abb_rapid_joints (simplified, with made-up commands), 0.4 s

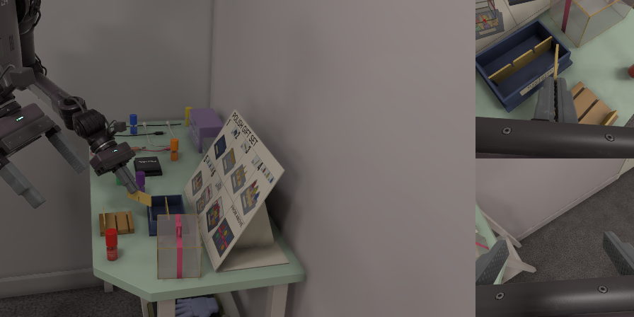R joints 42 125 -47 144 -38 -14 -48, 407 -401 368, 67 -13 -73, -19 -98 0, 110. L joints -21 34 -31 120 -1 -38 -159, 398 80 99, 64 -35 -69, -48 -87 0, 2. Torso joints 845. Base. Camera 701 -1079 741, -2 91 -42, 100 5 6
T_ROB_R: MoveAbsJ [41.9,125.4,-46.9,143.6,-37.9,-14.1,-47.5], v10, fine, tool0;
T_ROB_R: g_MoveTo 110.0;
T_ROB_L: MoveAbsJ [-21.3,34.1,-31.2,120.3,-0.7,-38.3,-159.3], v10, fine, tool0;
T_ROB_L: g_MoveTo 1.6;
Set_torso [844.7];
Set_base [0.0,0.0,0.0];

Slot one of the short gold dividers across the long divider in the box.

T_ROB_L: MoveAbsJ [-12.0,33.0,-46.7,116.5,27.7,-44.8,-160.8], v200, fine, tool0;
T_ROB_L: g_MoveTo 0.0;
